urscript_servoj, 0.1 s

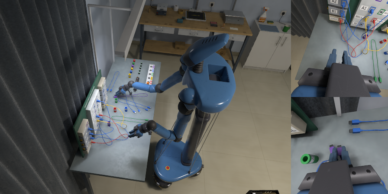R joints 15 29 55 22 -43 -31, 736 -337 29, 70 7 -71, 9 -100 0, 17. L joints 22 -4 144 16 -97 -15, 464 311 252, 71 0 -70, 0 -100 0, 22. Torso joints 691. Base. Camera 276 1291 1686, 6 -70 -71, -99 -13 5
servoj([0.2697, 0.5039, 0.9623, 0.3822, -0.7533, -0.5450]) # right
rq_move(210) # right
servoj([0.3912, -0.0666, 2.5080, 0.2754, -1.6879, -0.2561]) # left
rq_move(194) # left
set_torso([0.691])
set_base([0.000, 0.000, 0.0000])

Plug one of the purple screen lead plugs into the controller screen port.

servoj([0.2849, 0.5307, 0.8968, 0.3827, -0.7301, -0.5672]) # right
rq_move(254) # right
servoj([0.3802, -0.0615, 2.5049, 0.2659, -1.6898, -0.2502]) # left
set_base([0.000, 0.000, 0.0002])
